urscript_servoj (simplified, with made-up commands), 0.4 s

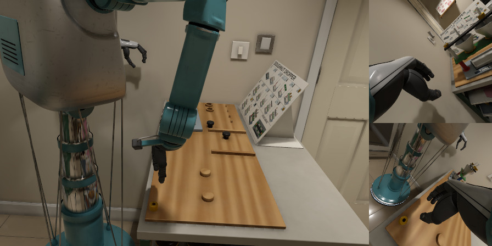R joints -3 102 -100 104 45 45 -19, 1 -462 99, 0 0 -100, 55 84 0, 39, tips 15 20 125, 21 74 125, 4 74 125. L joints 4 43 -25 126 20 -44 23, 438 181 213, 38 -18 -91, -82 39 -42, 39, tips 15 -20 125, 21 -73 126, 4 -74 125. Torso joints 488. Base. Camera -442 -932 532, 68 61 -41, 69 -72 7
right: servoj([-0.0474, 1.7796, -1.7527, 1.8200, 0.7906, 0.7782, -0.3341])
right: rq_move(152)
right: set_thumb([0.015, 0.020, 0.125])
right: set_index([0.021, 0.074, 0.125])
right: set_middle([0.004, 0.074, 0.125])
left: servoj([0.0736, 0.7585, -0.4297, 2.1987, 0.3524, -0.7757, 0.4072])
left: rq_move(152)
left: set_thumb([0.015, -0.020, 0.125])
left: set_index([0.021, -0.073, 0.126])
left: set_middle([0.004, -0.074, 0.125])
set_torso([0.488])
set_base([0.000, 0.000, 0.0000])

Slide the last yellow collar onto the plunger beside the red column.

right: servoj([-0.0823, 1.6019, -1.8262, 1.5805, 0.8082, 0.8933, -0.3906])
right: rq_move(151)
right: set_index([0.021, 0.074, 0.126])
left: rq_move(151)
left: set_index([0.021, -0.074, 0.125])
set_base([0.000, 0.000, 0.0001])
